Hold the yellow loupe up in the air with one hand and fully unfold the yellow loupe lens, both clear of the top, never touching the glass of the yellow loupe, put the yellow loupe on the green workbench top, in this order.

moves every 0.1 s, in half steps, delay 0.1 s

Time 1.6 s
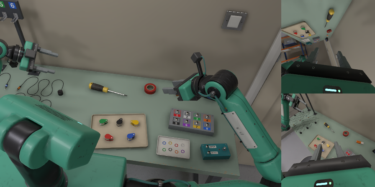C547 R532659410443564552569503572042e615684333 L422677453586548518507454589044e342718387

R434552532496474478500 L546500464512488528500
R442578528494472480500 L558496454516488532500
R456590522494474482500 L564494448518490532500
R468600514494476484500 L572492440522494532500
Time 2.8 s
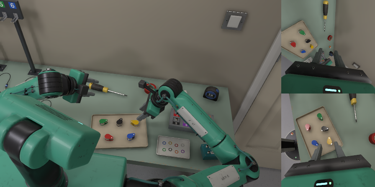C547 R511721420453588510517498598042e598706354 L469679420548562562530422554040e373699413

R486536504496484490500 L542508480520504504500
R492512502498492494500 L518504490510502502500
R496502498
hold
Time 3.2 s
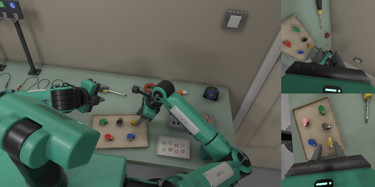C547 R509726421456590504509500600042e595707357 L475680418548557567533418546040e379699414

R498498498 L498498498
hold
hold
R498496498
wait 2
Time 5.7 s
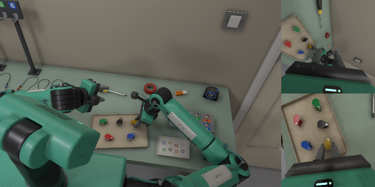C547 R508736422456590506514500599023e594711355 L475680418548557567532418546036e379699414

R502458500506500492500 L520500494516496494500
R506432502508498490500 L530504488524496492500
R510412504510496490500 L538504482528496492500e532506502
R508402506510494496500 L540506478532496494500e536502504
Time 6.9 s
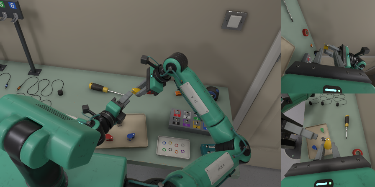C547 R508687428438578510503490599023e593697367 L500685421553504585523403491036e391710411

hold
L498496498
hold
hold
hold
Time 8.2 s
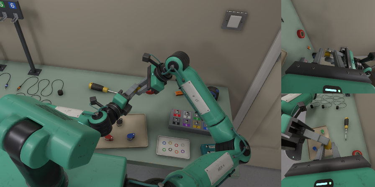C547 R508686428438577510504490599023e593697367 L504685430554503584522403490036e391708412

hold
L498498498502500500464
hold
hold
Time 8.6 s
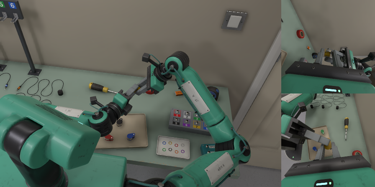C547 R508686428437577510504490599023e593697367 L504685430554503584522403489017e391708412

hold
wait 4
R498500498500500500500 L496494496
hold
hold
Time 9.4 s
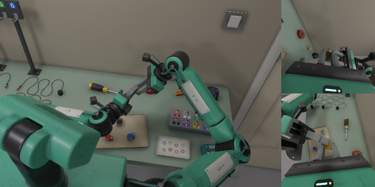C547 R508686428437577510504490599023e593697367 L504685430553503584522403490017e391708412

hold
R498500500500500500514
hold
hold
R498498498
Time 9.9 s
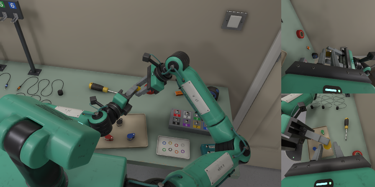C547 R508687428437577510504491599037e593697367 L504684430554503584522403489017e391708412

R504500496500506502500
R514502496498514504500
R522504496496520506500
R522504496496522508500
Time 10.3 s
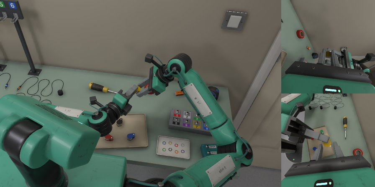C547 R511687428436575514513492599037e596698363 L504685430554503584522403489017e391708412

R520504498496526508500
R516504502494528508500
R514502506494530508500
R512502506496530508500
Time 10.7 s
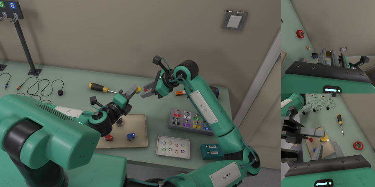C547 R515689429435572524533498594037e600699356 L504685430554503584522403489017e391708412

R510502506496530508500
R506502508496528508500
R502500510496526506500
R502500510498524506500
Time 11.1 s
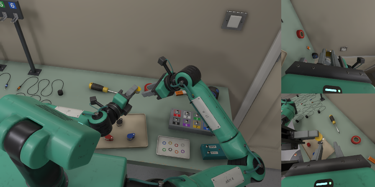C547 R517689431438570536552503585037e602700352 L504685430554503584522403489017e391708412

R500500506498518506500
hold
R498498500500502500500
R498498498
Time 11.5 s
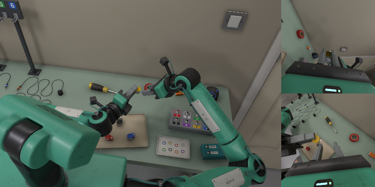C547 R517690432439568540559505580037e603700351 L504685430554503584522403489017e391708412

hold
R496498500500506502500
R494498506502518506500
R492498512502520508500
R494496516500510504500
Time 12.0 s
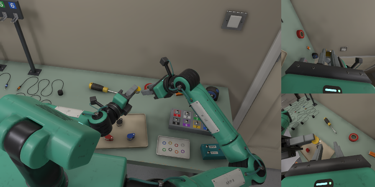C547 R517690433441566546565507575037e603701350 L504685430554503584522403489017e391708412

R492496520
R490494520
R486492518502496500500
R482492518502492498500
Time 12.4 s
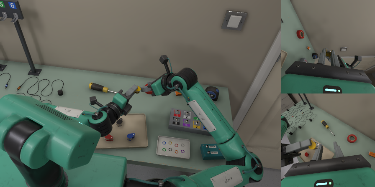C547 R516689437441566547567508574037e600701354 L504685430553503585522403489017e391708412

R476492516504484498500
R472490516506476498500
R482494510508470498500
R502498502508468496500
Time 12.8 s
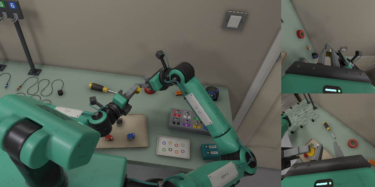C547 R511688442436565540556504582037e596701360 L504685430553503584522403489017e391708412

R514502492508468496500
R512502486506470496500
R504502482506474498500
R492498482506476498500
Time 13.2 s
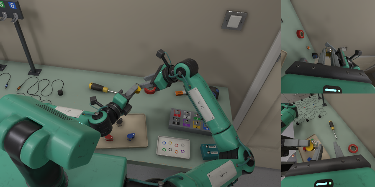C547 R514688440430565528536498593037e596702360 L504685430554503584522403489017e391708412

R484496488504480496500
R474492498504484498500
R464490502504482498500
R456486502504476498500
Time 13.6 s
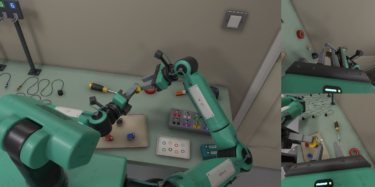C547 R511688439427566521523494597036e593701364 L503684430553503585522403489017e390708412

R452486500504472498500
R448486496506468498500
R452486492506466498500
R458486486506464496500
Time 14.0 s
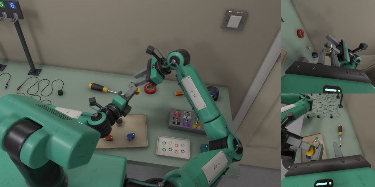C547 R502685441426567509502489599035e585699374 L504685428554502584522403489017e391708412

R472488486504472498500
R486492490502486500500
R502500500500498500500
R516504508498504500500
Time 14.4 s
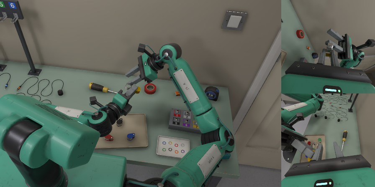C547 R497684440426567500486486598037e582698377 L504684430554502584522403489017e391708412

R534510510496510500500
R550512502496514502500
R556514490496516502500e534516460
R558514482498516502500e536516454
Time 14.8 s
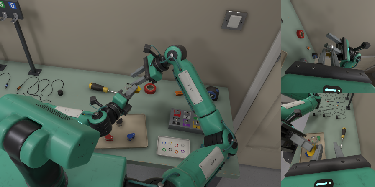C547 R506686441426567504495488599037e588700371 L504685430554503584522403489017e391708412

R542512472498512500500
R522508458
R504500450500502500500
R500492452498504500500
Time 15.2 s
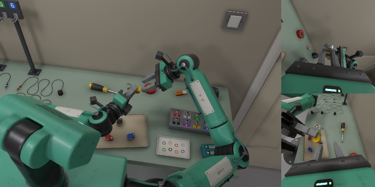C547 R514689434426567508502489599037e595702361 L504685430554503584522403489017e391708412

R498490462498506500500
R498494482
hold
hold
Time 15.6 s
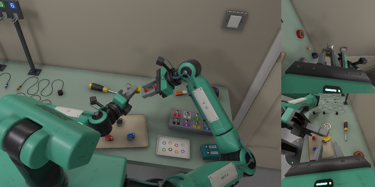C547 R514688428426567510505490599037e597702358 L504685430554503584522403489017e391708412

R482492496498504502500
R468488494498510502500
R466490496
R474492498
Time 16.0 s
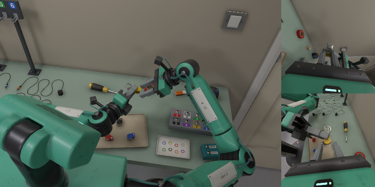C547 R510687427426566513509491599037e596702360 L504685430554503584522403489017e391708412

R486496500
R494498498
R498498498
R498498498500502500478
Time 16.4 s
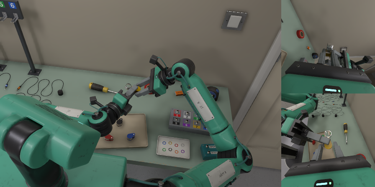C547 R507686428426566513509491599037e595702361 L504685430554503584522403489017e391708412

hold
R498498498500500500500
L498498500500500500500
hold
hold
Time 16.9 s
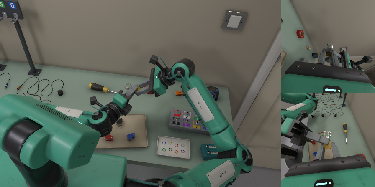C547 R507686428426566513510492599024e595702361 L504685430554503584522403489017e391708412

L498498500500500500525
hold
hold
hold
L488496484
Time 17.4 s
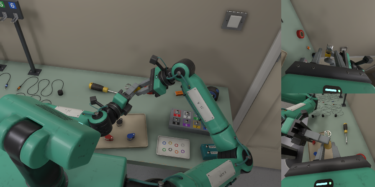C547 R507686428426566513510492599024e595702361 L504685430554503584522403489042e391708412

L472496458e488504498
R508500500498504500500 L458496436e484508494
R530502506496514498500 L450494422e486514492
R556510516496524496500 L454496426e490514492
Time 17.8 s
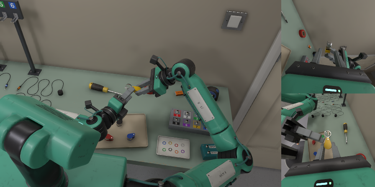C547 R509686428426566514512493599024e597702359 L498684420554503584522403489042e388710411

R578520524494532494500 L464496442e496512494
R592528530492536494500 L478496466e498508496
R598534534492538494500 L490498486
R598538536494536494500
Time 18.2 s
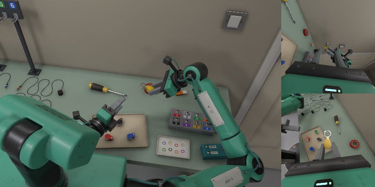C547 R527692434434570527535497593024e604699348 L491684410554503584522403489042e388712410

R596540538494534494500
R596544538494532494500
R594548536494532494500
R592552536494534494500
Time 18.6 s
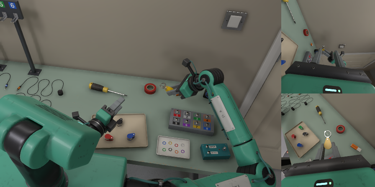C547 R549701442445574539558500582024e608698340 L491684410554503584522403489042e388712410

R590554536496534494500
R588560536496534494500
R584564534494536494500
R574570530494538494500
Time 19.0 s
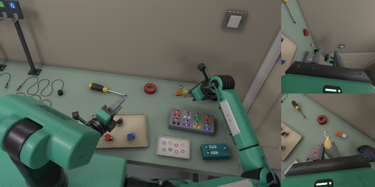C547 R569714450459578548576501564024e609699336 L491684410554503584522403489042e388712410

R562574526494538494500
R544568516496534494500
R524556508498526494500
R508540502498518496500
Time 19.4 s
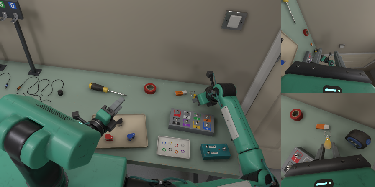C547 R582730455475581553591500542024e609702335 L491684410554503584522403489042e388712410

R500528500
R498518500
R498512498
R498506498
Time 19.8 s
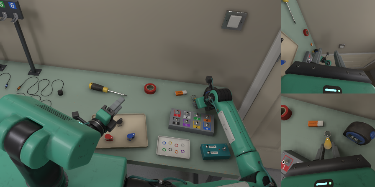C547 R583736455479582553593499537024e608703335 L491684410554503584522403489042e388712410

hold
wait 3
L498500498
hold
L498500498
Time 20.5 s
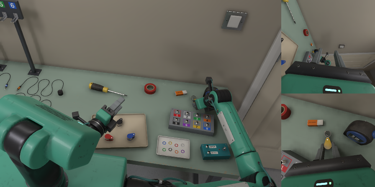C547 R583737455479582553593500537024e608703335 L491684410554503584522403489042e388712410

hold
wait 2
R498498498500500500517
hold
hold
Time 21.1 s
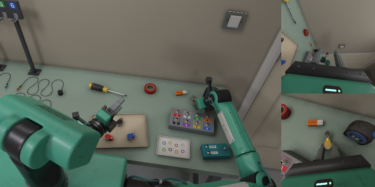C547 R583737455479582553593500537039e608703334 L491684410554503584522403489042e388712410

L498498498
R496488498
R498468498
R502438494
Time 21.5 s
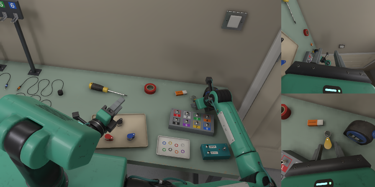C547 R582736455479582553593500537041e608703335 L492684410554503584522403489042e388712410

R504414488
R504412482
R504426482
R504452488
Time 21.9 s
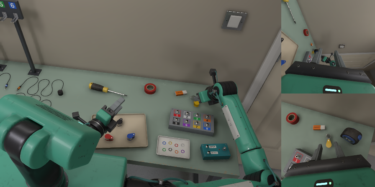C547 R584719452479582553593500537041e611696334 L491684410554503584522403489042e388712410

R500476494
hold
hold
hold
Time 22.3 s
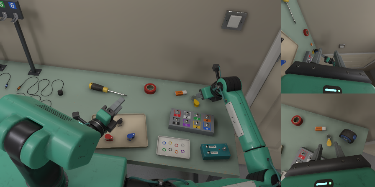C547 R584715451479582553593500537041e611695334 L492684410554503584522403489042e388712410

hold
hold
hold
hold
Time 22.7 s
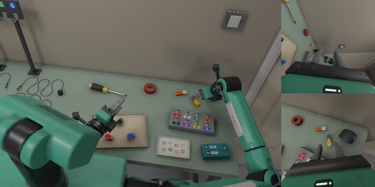C547 R584715451479582553593500537041e611695334 L492684410554503584522403489042e388712410

hold
hold
hold
hold
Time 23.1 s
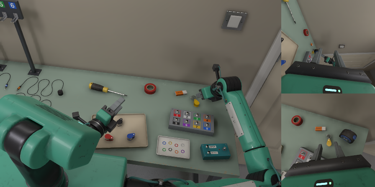C547 R584715451479582553593500537041e611695334 L492684410554503584522403489042e388712410

done
